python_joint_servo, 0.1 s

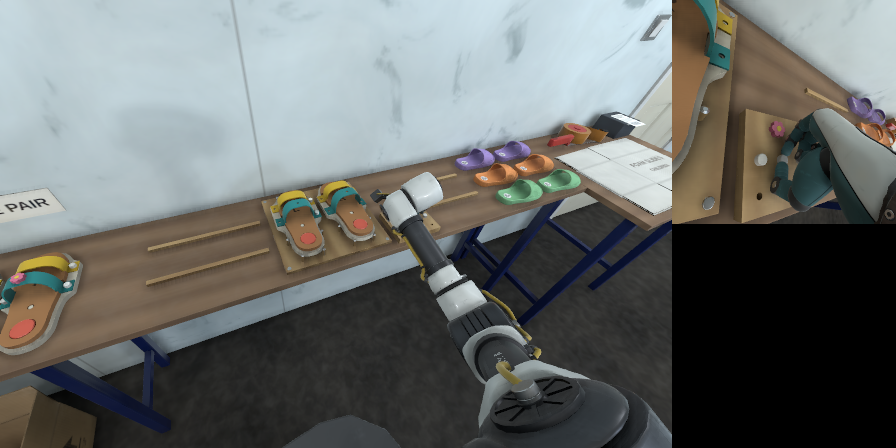R joints 24 37 84 9 -76 30, 515 -546 5, -8 -12 -99, 81 -59 0, 3, tips 17 31 107, 19 55 108, 7 44 70, -9 40 62, -21 39 55. Torso joints 272. Base. Head -30 40. Camera 111 -46 583, 60 -38 -71, -49 -87 5
arm.servo_j([0.421, 0.638, 1.465, 0.165, -1.320, 0.523])
arm.gripper.move(0.003)
arm.move_thumb(0.017, 0.031, 0.107)
arm.move_index(0.019, 0.055, 0.108)
arm.move_middle(0.007, 0.044, 0.070)
arm.move_ring(-0.009, 0.040, 0.062)
arm.move_little(-0.021, 0.039, 0.055)
torso.move(0.272)
base.move(0.000, 0.000, 0.000)
head.move(-0.518, 0.698)

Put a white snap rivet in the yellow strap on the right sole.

arm.servo_j([0.423, 0.637, 1.460, 0.164, -1.320, 0.521])
arm.gripper.move(0.000)
arm.move_thumb(0.017, 0.033, 0.105)
arm.move_index(0.020, 0.051, 0.106)
arm.move_middle(0.007, 0.044, 0.067)
arm.move_ring(-0.009, 0.040, 0.059)
arm.move_little(-0.021, 0.039, 0.054)
head.move(-0.515, 0.699)
